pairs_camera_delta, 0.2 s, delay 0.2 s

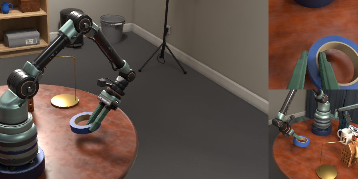R -158 135 1522, -57 82 -8, -58 -33 74, 21. Camera 858, 5 -90 -44

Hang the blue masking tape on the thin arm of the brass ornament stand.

position x=-33 y=-97 z=+29 rotation rx=+12.8 ry=-0.8 rz=-18.3 grip=-21
